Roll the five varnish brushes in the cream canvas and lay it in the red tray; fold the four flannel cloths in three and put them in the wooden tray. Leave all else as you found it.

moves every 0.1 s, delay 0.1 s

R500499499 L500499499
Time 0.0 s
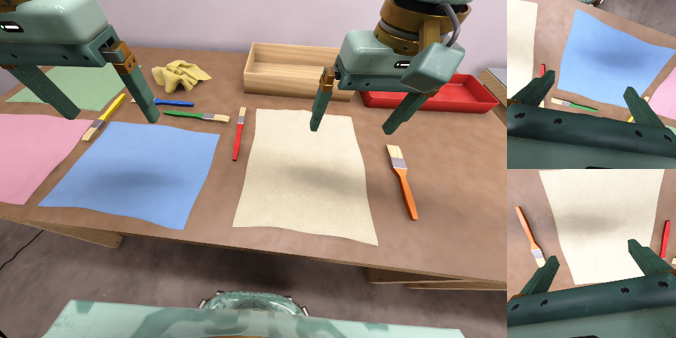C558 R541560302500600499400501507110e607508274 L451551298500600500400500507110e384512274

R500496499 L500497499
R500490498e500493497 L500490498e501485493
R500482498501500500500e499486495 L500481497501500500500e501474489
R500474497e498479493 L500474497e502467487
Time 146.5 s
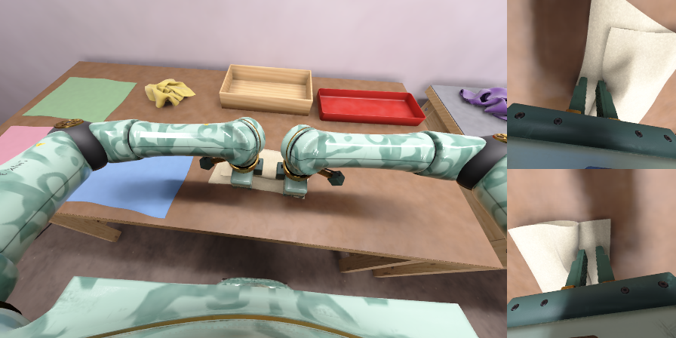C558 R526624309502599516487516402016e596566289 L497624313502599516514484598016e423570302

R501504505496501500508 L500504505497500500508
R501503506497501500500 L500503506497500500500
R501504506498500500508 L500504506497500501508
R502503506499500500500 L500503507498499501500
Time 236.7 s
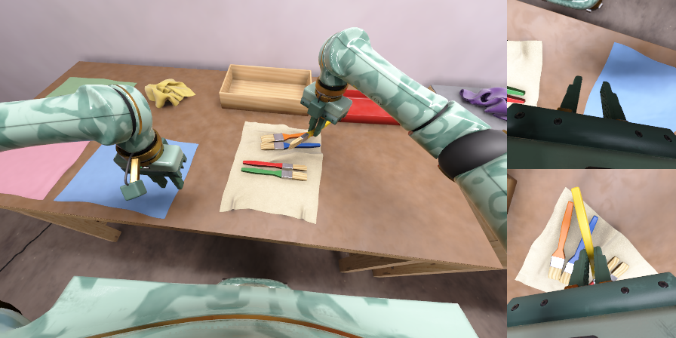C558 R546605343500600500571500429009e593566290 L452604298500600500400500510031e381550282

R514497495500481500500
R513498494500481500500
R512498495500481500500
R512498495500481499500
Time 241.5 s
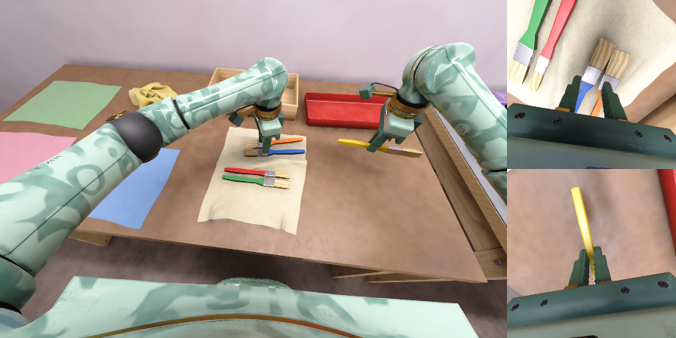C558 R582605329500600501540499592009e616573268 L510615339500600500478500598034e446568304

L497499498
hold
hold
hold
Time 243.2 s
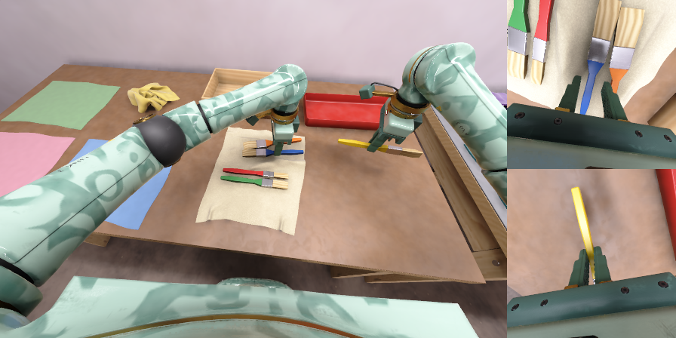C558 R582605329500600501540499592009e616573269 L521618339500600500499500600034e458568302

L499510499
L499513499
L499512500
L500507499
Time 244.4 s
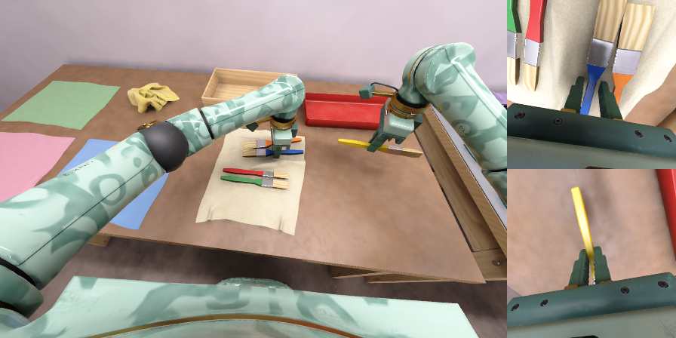C558 R582605329500600501540499592009e616573269 L521623339500600500499500600022e458571301

L499500500500500500496
L500499500500500500496
L500499500500500500496
L500499499500500500496
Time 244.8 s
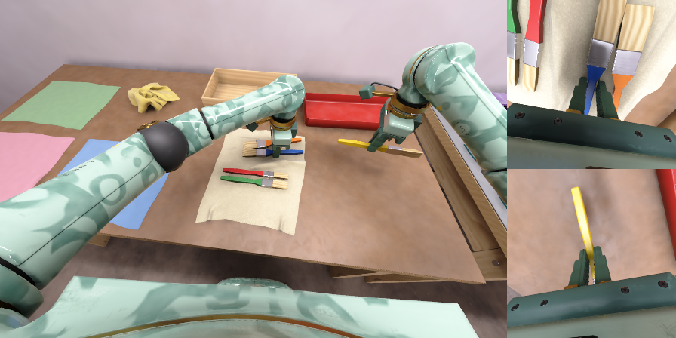C558 R582605329500600501540499592009e616573269 L520624339500600500499500600014e458571301

L500499499500500500496
hold
L500500500500500500497
L500500500500500500497
L500499499500500500497
L499499500500500500497
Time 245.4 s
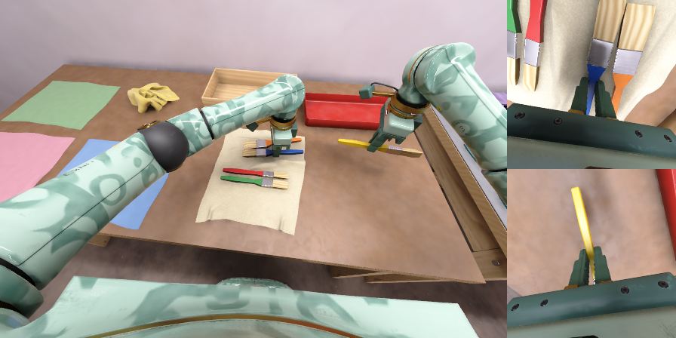C558 R582605329500600501540499592009e616573269 L521623339500600500499500600012e458571301

L499500500501500500497
L500500500501500500497
L500499499500500500497
L500499499500500500497
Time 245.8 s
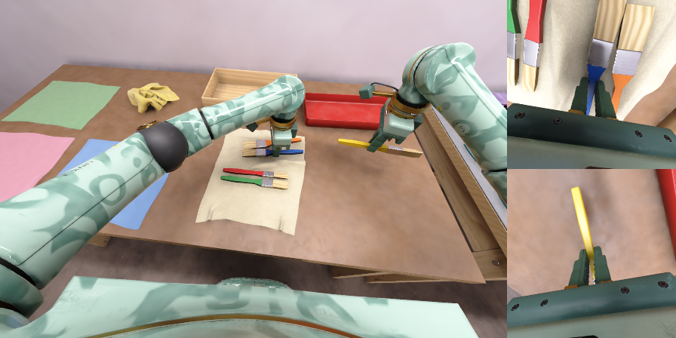C558 R582605329500600501540499592009e616573269 L520623339500600500499500600012e458571301

L500500499500500500497
L500498499500500500505
L498491497
L495484494
L490483488500501500500
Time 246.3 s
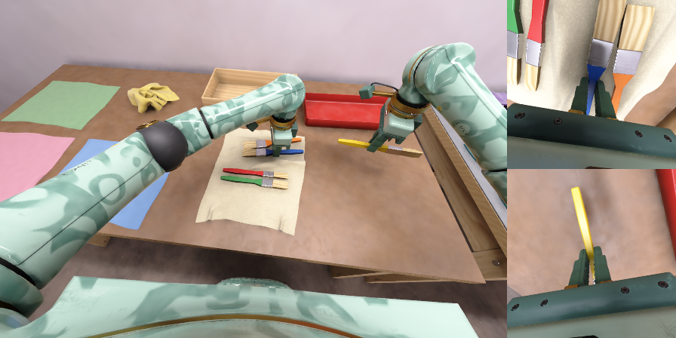C558 R582605329500600501540499592009e616573268 L520621338500600500499500600012e456570302

L485485481500502500500
L482489477500504500500
L481494475499506500500
L481499474499507500500
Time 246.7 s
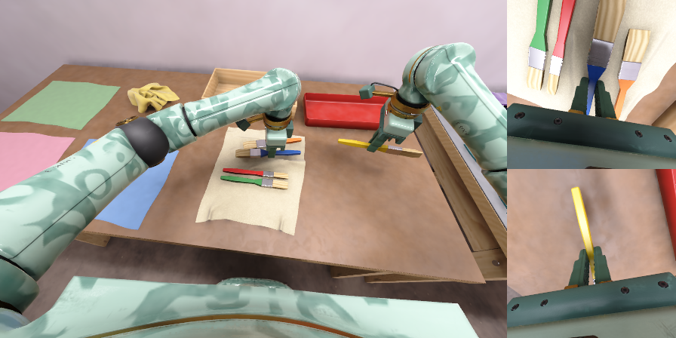C558 R582605329500600501540499592009e616573269 L514616330500600501503499600012e444570303

L481503475499507500500
L484507479499506500500
L488510485499504501500
L494508491499502501500
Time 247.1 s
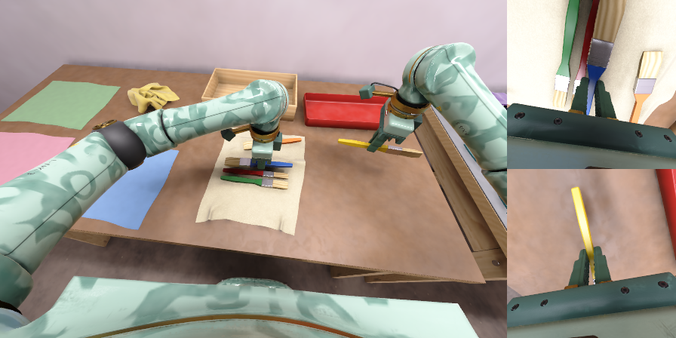C558 R582605329500600501540499592009e616573269 L507617322501600501512499599012e437572303

hold
hold
hold
L500501500
L500503500
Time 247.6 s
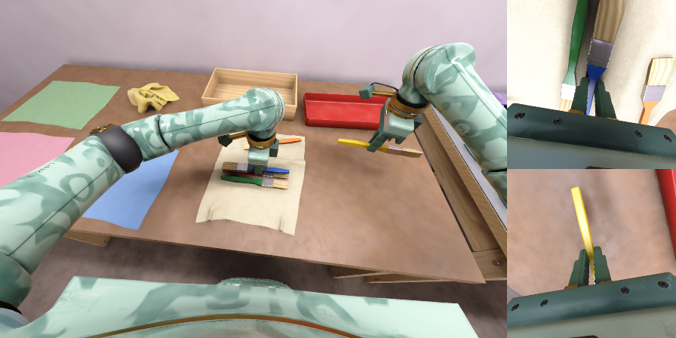C558 R582605329500600501540499592009e616573269 L506620320500600500514500599012e435574302

L500503499
L499503499
hold
hold
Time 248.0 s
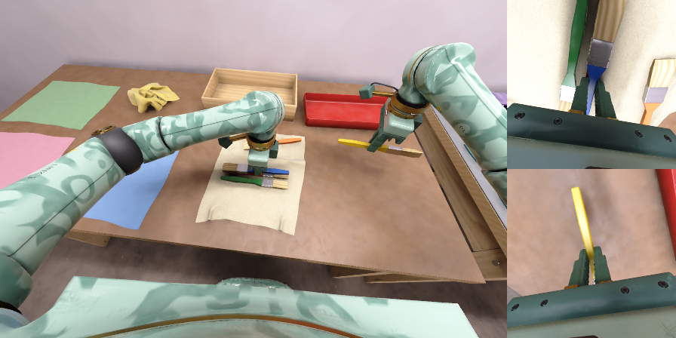C558 R582605329500600501540499592009e616573269 L506621319500600500514500599012e435574301

L500500500
hold
L500500500500501500512
hold
hold
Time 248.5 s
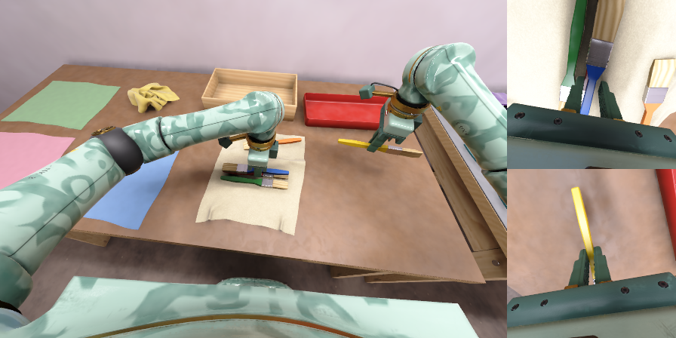C558 R582605329500600501540499592009e616573269 L506621320500600500514500599024e435575301

hold
L500499499
L500495499
L500489500501500500506
L500483501
L501481501e501490504
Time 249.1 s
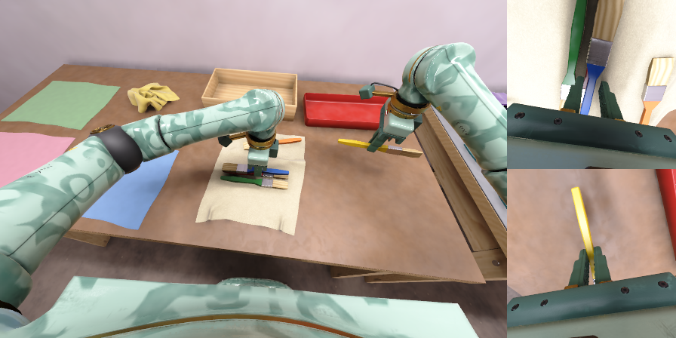C558 R582605329500600501540499592009e616573269 L506618320500600500514500599030e435572303

L501487501
hold
hold
hold
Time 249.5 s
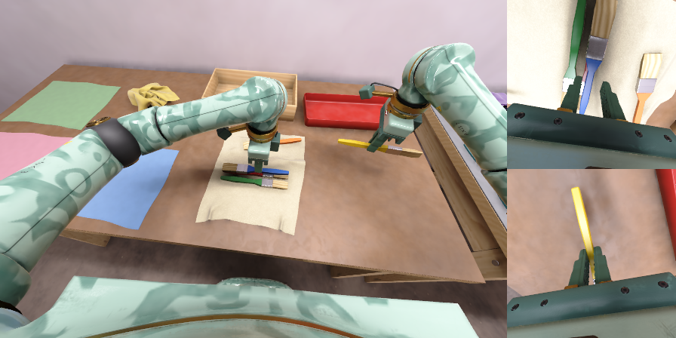C558 R582605329500600501540499592009e616573269 L506614320500600500514500599030e436571303

L504498507500497500500
L508497516500494500500
L513498524500491500500
L515501529500489500503
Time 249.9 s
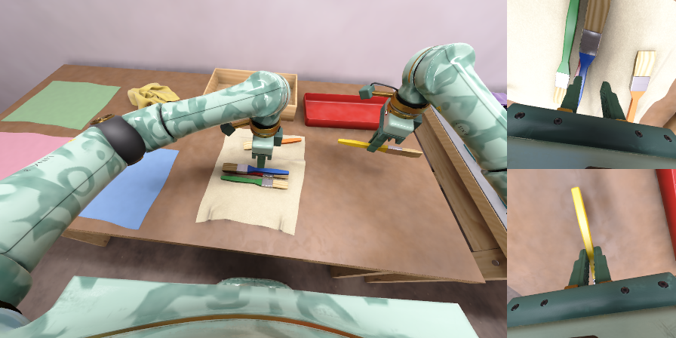C558 R582605329500600501540499592009e616573269 L508614325499600500509500600030e438570304

L518503534500488500500
L519505537500488499500
L518508535501489499500
L516510531501490500500
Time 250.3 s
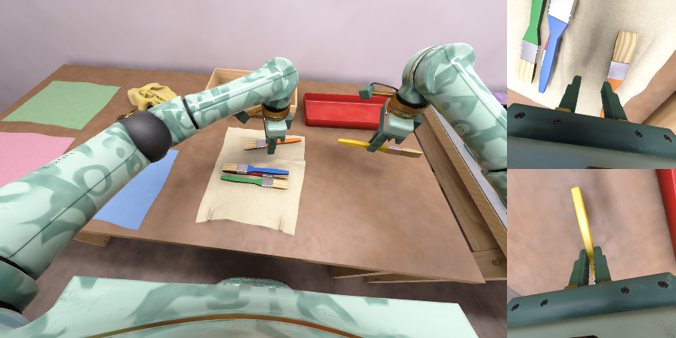C558 R582605329500600501540499592009e616573269 L517616341500600499490501599033e454566303

L513511524501494500500
L509511516
L504508509
hold
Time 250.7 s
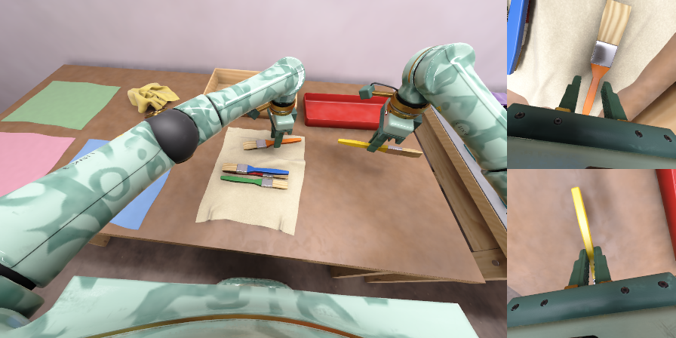C558 R582605329500600501540499592009e616573269 L521620349500600499484501599033e466564301

hold
hold
L500503500
L500506500500501500500
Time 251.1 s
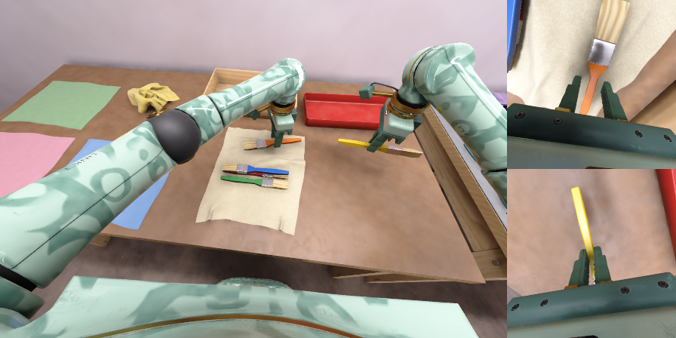C558 R582605329500600501540499592009e616573269 L521621349500600500485500599033e466564301

L500508500
L500507501500501500500
L500504501
L500501500
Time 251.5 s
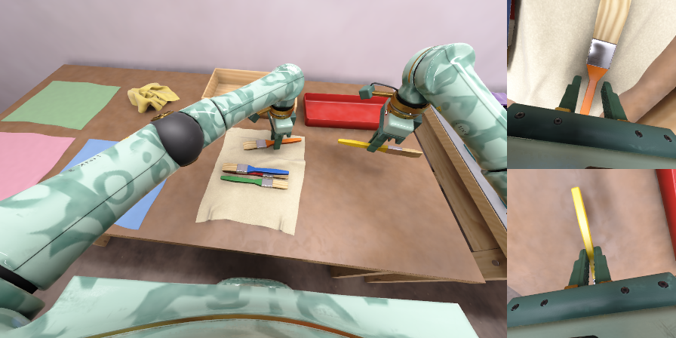C558 R582605329500600501540499592009e616573269 L521623349500600500486500599033e467565300

hold
L500500500500500500496
hold
L500499499500500500496
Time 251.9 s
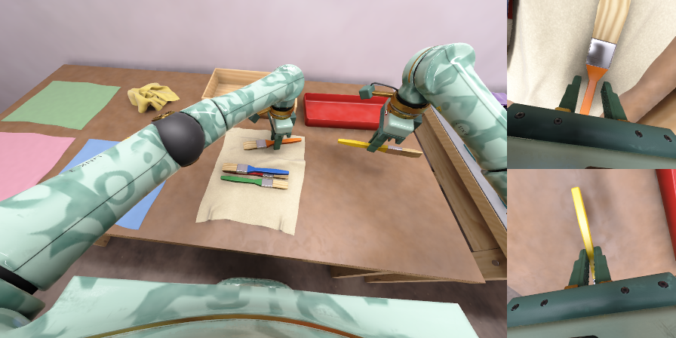C558 R582605329500600501540499592009e616573269 L521624350500600500486500599029e468565300

L500499499500500500496
hold
L500499500500500500496
hold
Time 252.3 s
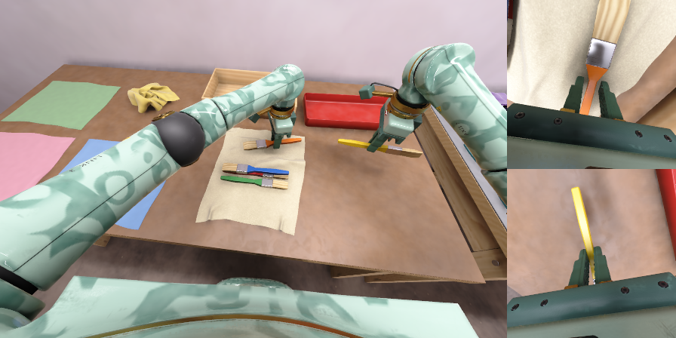C558 R582605329500600501540499592009e616573269 L521624350500600500486500599021e468565300

L500500499500500500496
hold
L500499499500500500496
hold
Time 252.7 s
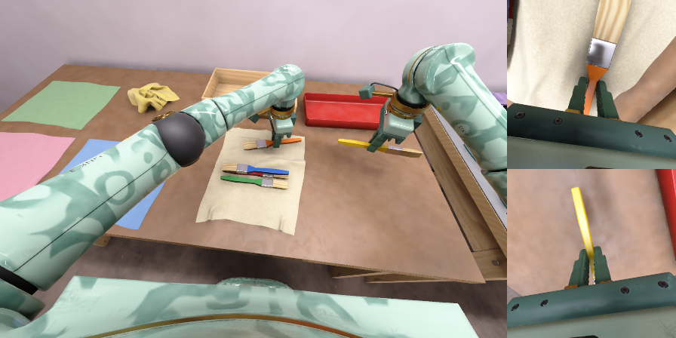C558 R582605329500600501540499592009e616573269 L521624349500600500486500599014e468565300

L500499500500500500496
hold
L500500499500500500497
L499500499500500500497
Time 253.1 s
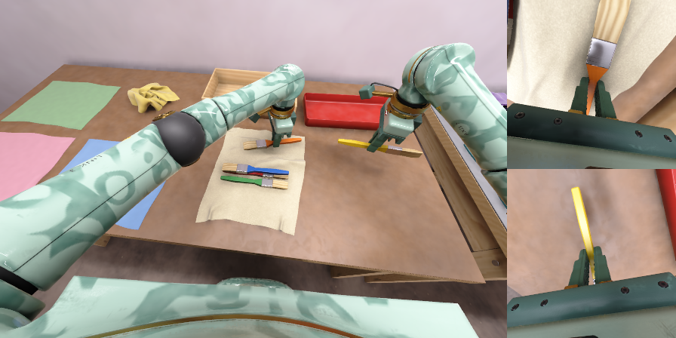C558 R582605329500600501540499592009e616573269 L521623350500600500486500599012e468564300

L499500500500500500497
L500499500500500500505
hold
hold
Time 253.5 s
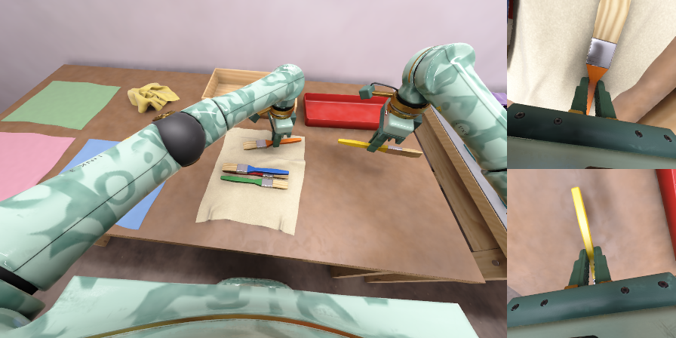C558 R582605329500600501540499592009e616573269 L521623350500600500486500599012e468564300

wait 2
L498491497
L497483493
L493479485501503500500
L490480477500506500500
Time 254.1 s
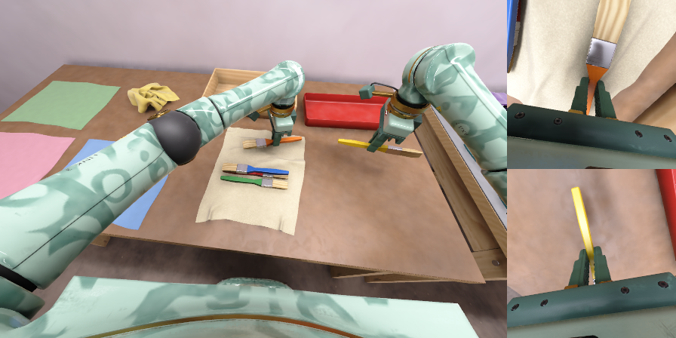C558 R582605329500600501540499592009e616573268 L520619348500600500486500599012e462565302

L487484470500509500500
L486488467499510500500
L485493464499511500500
L485496464499511500500
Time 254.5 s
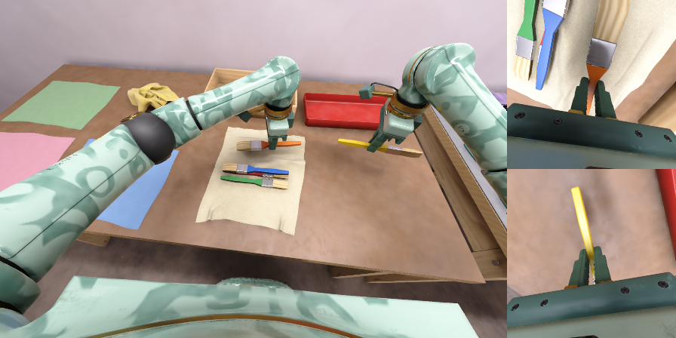C558 R582605329500600501540499592009e616573269 L515613335500600501499499600012e447569304

L485499464499510501500
L485502464499509501500
L486506465
L486510468499503500500
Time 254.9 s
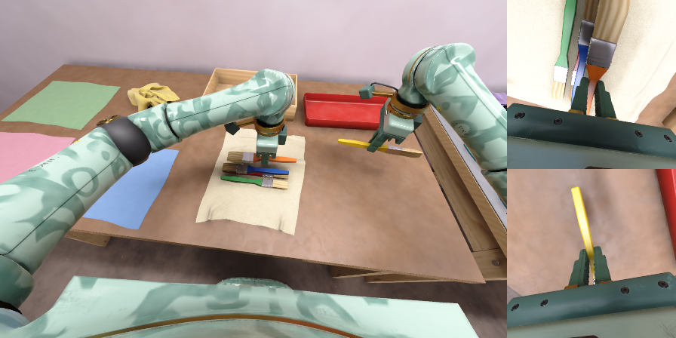C558 R582605329500600501540499592009e616573269 L509614320500600501513499599012e437571303

L489513477
L493515485
L497511492
hold
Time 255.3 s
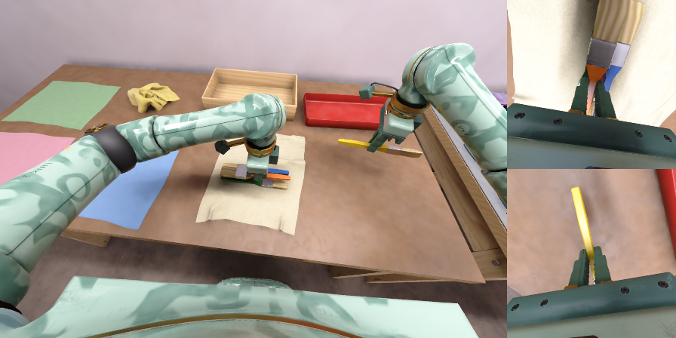C558 R582605329500600501540499592009e616573269 L505618312500600500514500599012e433574302

hold
hold
hold
hold
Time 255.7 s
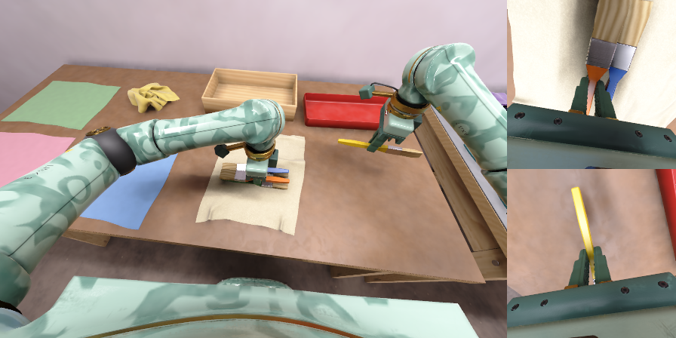C558 R582605329500600501540499592009e616573269 L505619312500600500514500599012e433575301

hold
hold
hold
L500501500
L500503499
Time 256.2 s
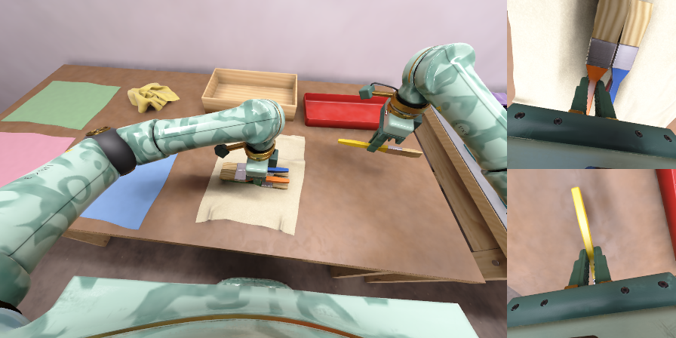C558 R582605329500600501540499592009e616573269 L505620312500600500514500599012e433575301

L500503499e501506498
L500503499
hold
hold
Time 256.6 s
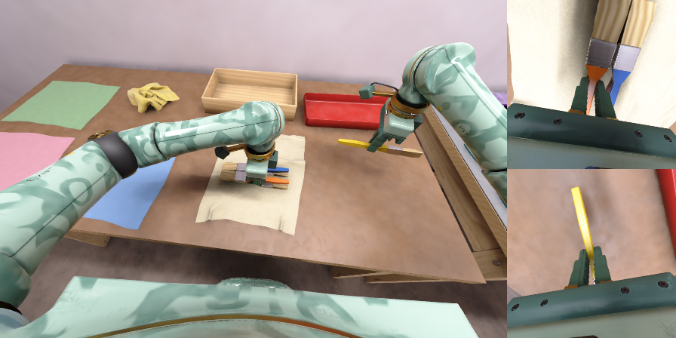C558 R582605329500600501540499592009e616573268 L505621311500600500514500599012e433576300

hold
L500499499500500500510
L500500500500500500509
hold
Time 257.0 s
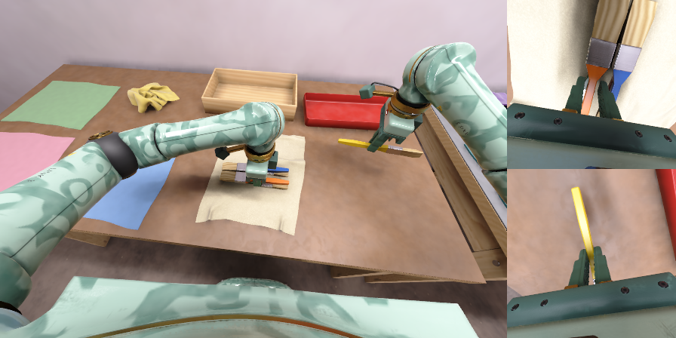C558 R582605329500600501540499592009e616573269 L505621311500600500514500599021e433576300

hold
L500496499
L500492499
L499486499500500500505
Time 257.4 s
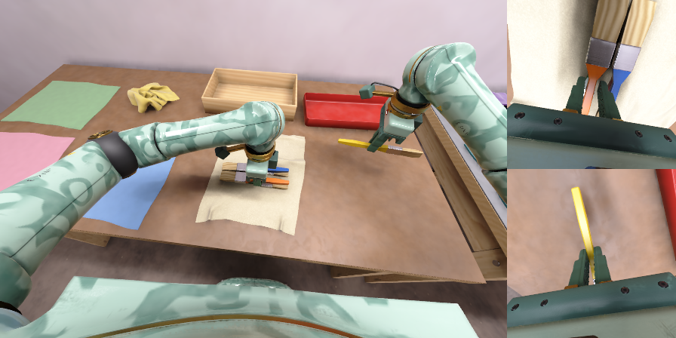C558 R582605329500600501540499592009e616573268 L505620311500600500514500599021e433576300

L497482499
L497484498
L498491499
hold
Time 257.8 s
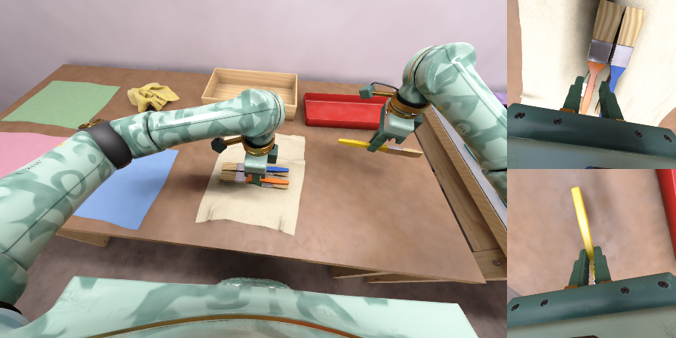C558 R582605329500600501540499592009e616573269 L504614311500600500514500599026e432571303

hold
hold
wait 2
R494499499 L493496497500496500500
R488499498 L485492494500491500500
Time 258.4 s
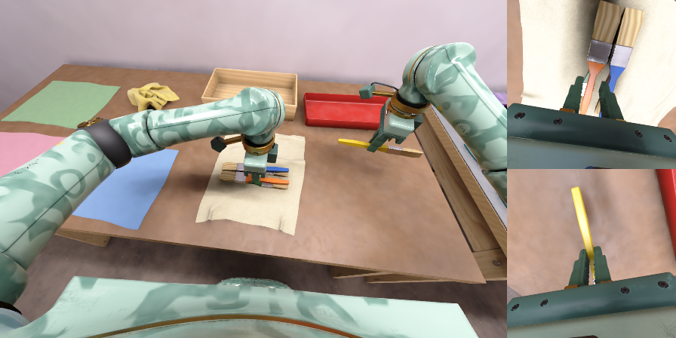C558 R582605329500600501540499592009e616572269 L504614311500600500514500599026e431570303

R482499497 L481491492500486500500
R479500496 L481493491500483500500e481492499
R476500495500499501500 L482495490500482500500e482494498
R473500495500498502500 L483496489500481500500
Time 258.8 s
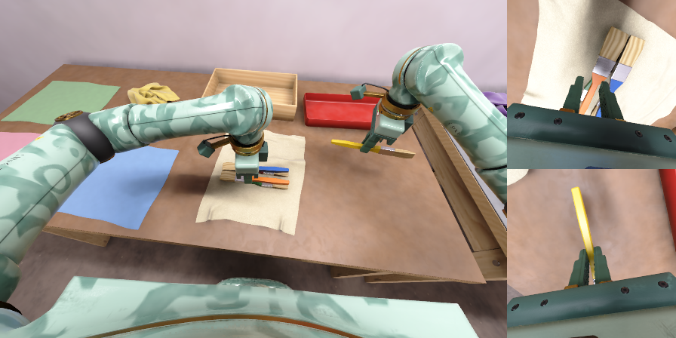C558 R574605328500600501540499592009e614573271 L496611308500600500493500600026e423567303

R470500495501498502500 L483497489500481500500
R469501495501497502500 L484497489500481500500
R469501494501497502500 L484498489500482500500
R469501494500497502500 L485499489499482500503
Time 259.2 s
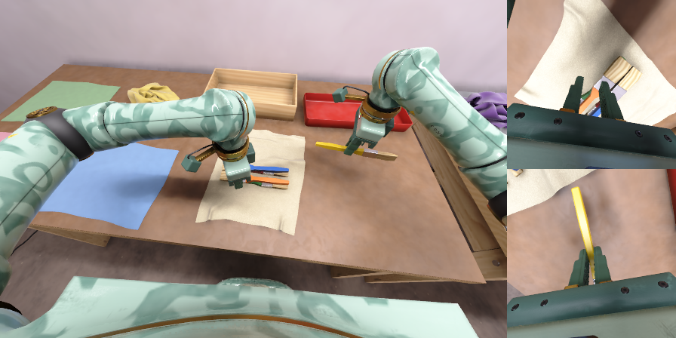C558 R564605326498600502537499593009e611573274 L490610304500600501469500595026e417564302

R469501494500497502500 L485500489499481500500
R468501494500497503500 L486501489500481500500
R468501495501497503500e483509508 L486501489500481500500e487498495
R469502495501497503500 L486501489500482500500e487498494
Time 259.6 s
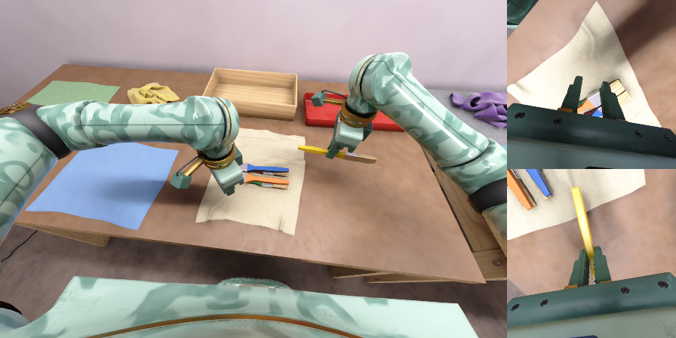C558 R549606323494600502533500595009e604576279 L483610299500600500442500581029e409561300

R469502494501496503500 L486502489500482500500e487498494
R469502494501496503500 L487502489500481500500e488497495
R469503494501496502500 L487503489499481500500e488498494
R469503495500497502500 L488504489499482500500
